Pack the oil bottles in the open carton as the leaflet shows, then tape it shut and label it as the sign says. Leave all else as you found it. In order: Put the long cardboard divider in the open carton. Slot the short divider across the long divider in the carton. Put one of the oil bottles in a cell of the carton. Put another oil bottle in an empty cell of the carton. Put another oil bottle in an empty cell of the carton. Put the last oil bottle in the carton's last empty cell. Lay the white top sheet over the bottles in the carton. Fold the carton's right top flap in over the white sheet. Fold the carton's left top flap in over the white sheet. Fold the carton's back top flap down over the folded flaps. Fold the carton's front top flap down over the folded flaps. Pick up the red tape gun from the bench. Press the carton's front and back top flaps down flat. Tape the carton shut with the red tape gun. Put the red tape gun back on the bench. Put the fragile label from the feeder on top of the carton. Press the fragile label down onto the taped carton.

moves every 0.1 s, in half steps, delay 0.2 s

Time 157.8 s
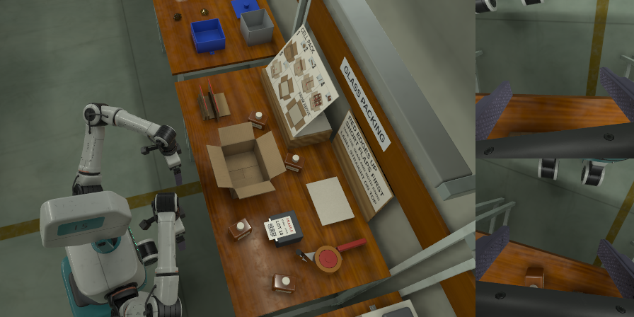C561 R454838358500600500456500590128e457790285 L444863431500600500456500590128e377809461

hold
R500496500 L500496500
R500488500e500488500 L500488500e500488500
R500478500e500476500 L500478500e500476500
R500468500e500466500 L500468500e500466500
R500458500e500462500 L500458500e500460500
R500448500e500458503 L500448500e502456499
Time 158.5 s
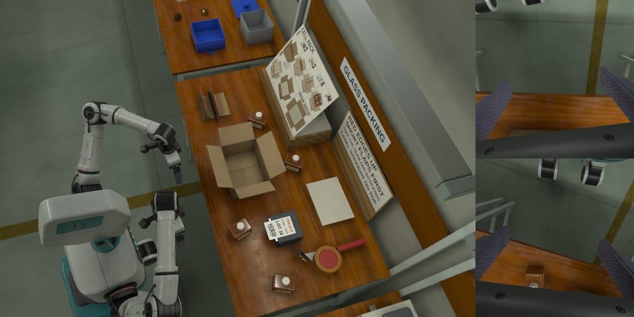C561 R454832358500600500456500590128e456786285 L444857431500600500456500590128e377805461

R500450500e498458501 L500450500e502456499
R500458500e500458500 L500458500e500458500
R500462500e500458500 L500462500e500460500
R500460500e500460500 L500460500e500460500
R500462500e500460500 L500462500e500460500
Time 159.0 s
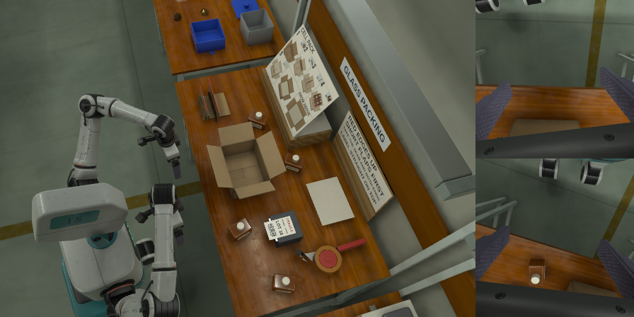C561 R454820358500600500456500590128e456774286 L444845431500600500456500590128e377793461

R500462500e500460500 L500462500e500460500
R500460500e500460500 L500460500e500460500
R500458500e500460500 L500458500e500460500
R500458500e500460500 L500460500e500460500
R500460500e500460500 L500462500e500460500
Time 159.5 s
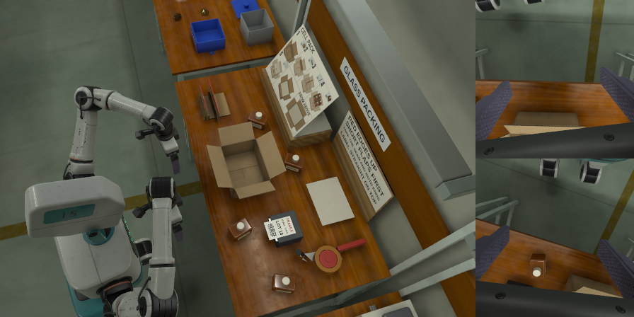C561 R454808358500600500456500590128e456763286 L444833431500600500456500590128e377781461

R500464500e500460500 L500462500e500460500
R500464500e500460500 L500462500e500460500
R500460500e500460500 L500460500e500460500
R500460500e500460500 L500460500e500460500
R500462500e502460499 L500464500e498462501
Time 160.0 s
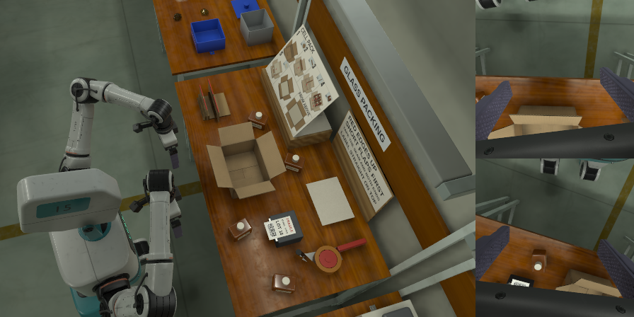C561 R454797358500600500456500590128e456752286 L444822431500600500456500590128e377770461

R500470500e503462498 L500472500e500464503
R500482500e503472498 L500482500e500474503
Re500488500 L500492500
hold
hold
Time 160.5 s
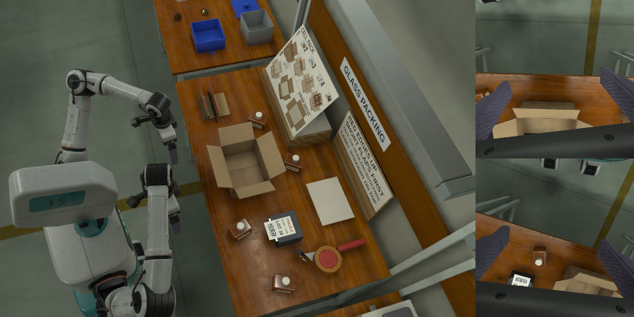C561 R454792358500600500456500590128e457744285 L444816431500600500456500590128e377762461

hold
R500498500
B500500501
B499500507
B497500519
B494500533
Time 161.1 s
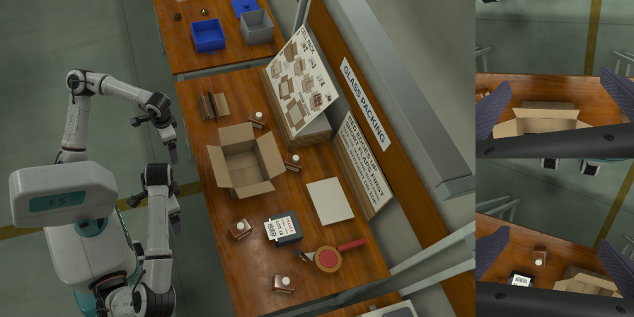C561 R454791359500600500455500589128e457744286 L443816432500600500455500589128e376763461

R497498502 L497498502 B492500546
B491499556
L498500501 B490499564
B488499570
B488499573
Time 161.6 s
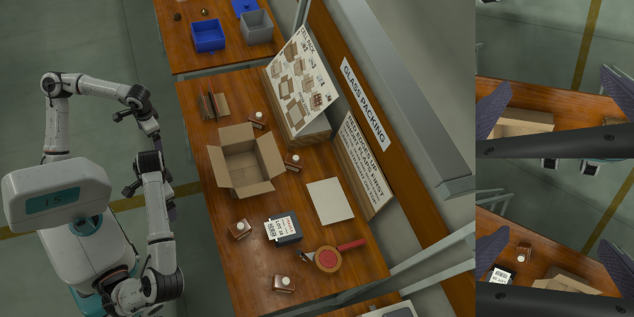C561 R446791370500600500440500580128e462744299 L422816439500600500440500580128e350763456

B488499572
B489500569
B490500564
B491499556
B492499546
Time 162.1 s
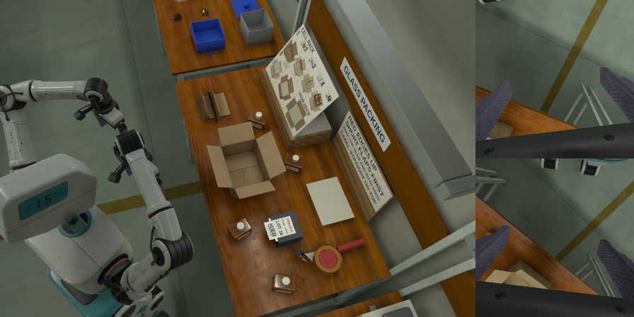C561 R431791383500600500421500561128e465744319 L389816444500600500421500561128e315763440

B494500534
B497500521
B500500508
R504500499 L503500500 B505500504
L504500499 B512500507
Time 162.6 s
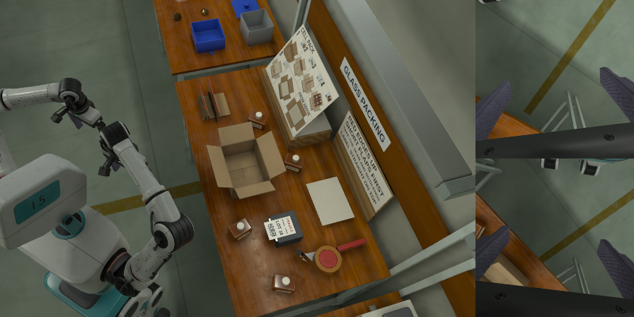C561 R423791387500600500414500551128e465744327 L375816443500600500414500551128e302763431

B520500514
R499502506 B528501520
B536501525
L500500503 B542501530
L500500503 B548501534
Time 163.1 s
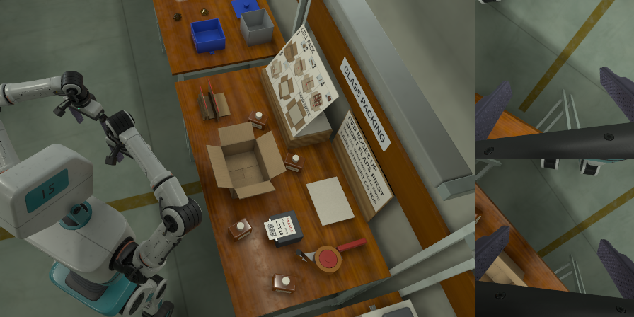C561 R427791403500600500411500545128e471744344 L375816455500600500411500545128e303763438

B554502538
B559503541
B562503544
B565503546
B567503548
